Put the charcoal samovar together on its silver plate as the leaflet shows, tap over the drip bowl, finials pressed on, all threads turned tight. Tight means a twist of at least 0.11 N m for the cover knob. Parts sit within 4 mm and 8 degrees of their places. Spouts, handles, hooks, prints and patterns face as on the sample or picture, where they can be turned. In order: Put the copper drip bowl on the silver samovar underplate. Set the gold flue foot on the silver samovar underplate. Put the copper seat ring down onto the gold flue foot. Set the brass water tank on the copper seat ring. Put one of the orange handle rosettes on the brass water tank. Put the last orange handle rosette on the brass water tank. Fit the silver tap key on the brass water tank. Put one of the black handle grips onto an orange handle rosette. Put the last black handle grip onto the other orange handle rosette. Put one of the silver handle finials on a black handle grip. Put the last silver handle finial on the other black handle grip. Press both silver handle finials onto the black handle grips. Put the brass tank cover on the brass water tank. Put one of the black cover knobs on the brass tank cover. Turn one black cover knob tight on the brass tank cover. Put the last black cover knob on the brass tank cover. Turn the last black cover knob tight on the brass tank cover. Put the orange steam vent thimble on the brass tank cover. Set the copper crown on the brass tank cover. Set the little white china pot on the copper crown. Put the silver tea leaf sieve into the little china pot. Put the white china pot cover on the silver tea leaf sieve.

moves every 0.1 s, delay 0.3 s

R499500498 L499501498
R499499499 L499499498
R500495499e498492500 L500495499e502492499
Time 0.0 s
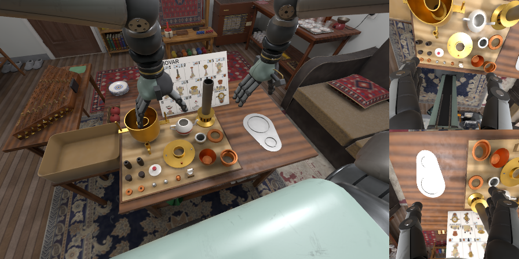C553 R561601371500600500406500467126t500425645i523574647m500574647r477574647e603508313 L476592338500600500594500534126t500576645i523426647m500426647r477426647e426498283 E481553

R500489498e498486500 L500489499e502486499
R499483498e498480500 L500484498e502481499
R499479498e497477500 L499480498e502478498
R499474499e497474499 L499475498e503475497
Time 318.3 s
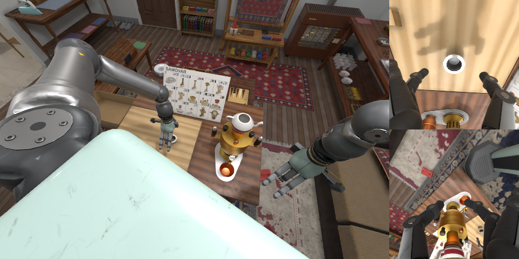C558 R583634292500600500418500443040t500470645i523603629m500528647r477602629e628534244 L466696365500600500526500597103t500561645i523397629m500440647r477398629e419568351 E535558

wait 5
L499507500t500498500m500503500
L499514500t500494500m500507500
L498521499t500491500m500510500
L498525499t500490500m500511500
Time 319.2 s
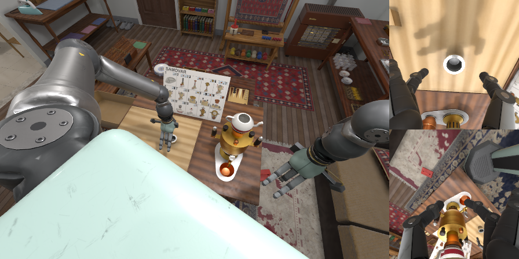C558 R583634292500600500418500443040t500470645i523603629m500528647r477602629e628534244 L467696365500600500526500597103t500561645i523397629m500441647r477398629e420568351 E535558

L498521500t500492500m500511500e502511498
L499514500t500494500m500511500e498508497
Lt500494500m500511500
Lt500493500m500512500
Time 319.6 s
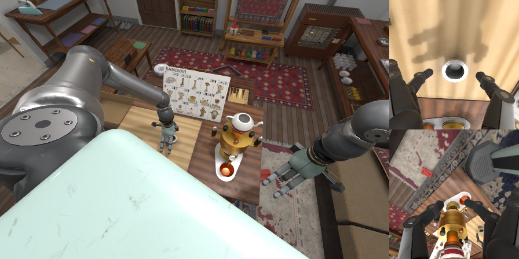C558 R583634292500600500418500443040t500470645i523603629m500528647r477602629e628534244 L466705365500600500526500597083t500553645i523397629m500452647r477398629e423573351 E535558

L499501500t500492500m500512500
Lt500491500m500506500
Lt500491500m500505500
Lt500490500m500504500
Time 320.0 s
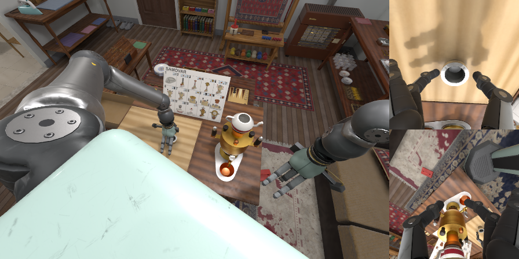C558 R583634292500600500418500443040t500470645i523603629m500528647r477602629e628534244 L466707365500600500526500597063t500546645i523397629m500465647r477398629e424576350 E535558

Lt500500499m500503499
Lt500498499i500502502m500510498r500502502
Lt500494499i500505504m500516496r500506505
Lt500491499i500506505m500516496
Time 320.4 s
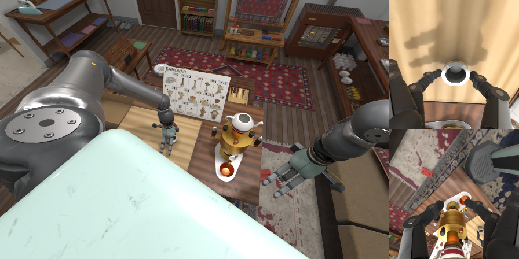C558 R583634292500600500418500443040t500470645i523603629m500528647r477602629e628534244 L466707365500600500526500597052t500539646i523397629m500469647r477398629e424576350 E535558

Lt500488498i500506505m500515496r500506505
Li500506505r500506505
Li500506505r500506505
Lt500489499i500507505r500507505
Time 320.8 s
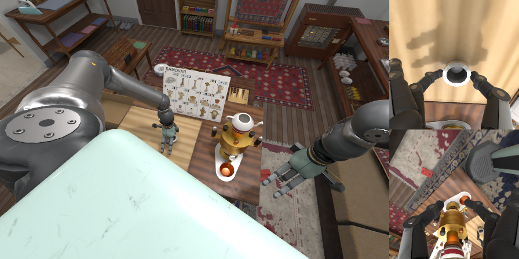C558 R583634292500600500418500443040t500470645i523603629m500528647r477602629e628534244 L466707365500600500526500597051t500541645i523402633m500472646r477403634e424576350 E535558

hold
hold
L499502500
Li500502501r500502501
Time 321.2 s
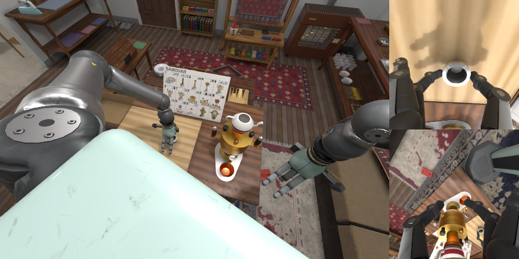C558 R583634292500600500418500443040t500470645i523603629m500528647r477602629e628534244 L466707365500600500526500597050t500540645i523410639m500471646r477410639e424576350 E535558

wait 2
L499496501i500503502r500503502
L499489500
L499477500
L499465500i500501500r500501500
L500452500i500499499r500499499
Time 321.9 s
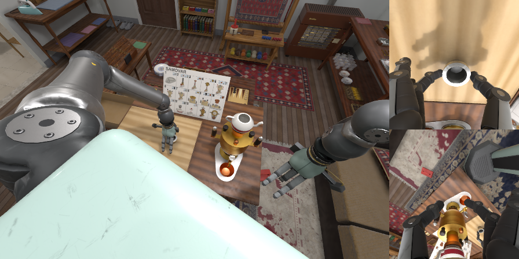C558 R583634292500600500418500443040t500470645i523603629m500528647r477602629e628534244 L466706365500600500526500597051t500540645i523413641m500471646r477413641e423575350 E535558

L500444499i500500499r500500499
L501439499i500502501r500502501
L504439498i500504502r500504502
L510440497i500505502r500505502e488476495
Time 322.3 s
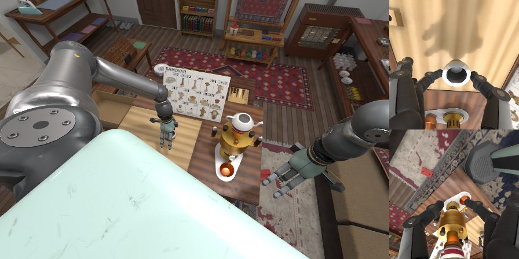C558 R583634292500600500418500443040t500470645i523603629m500528647r477602629e628534244 L467691365500600500526500597051t500540645i523416643m500471646r477416643e416567349 E535558

L516443496e499478501
L524446494
L531449493i500502501r500502501
L538456491e529474515
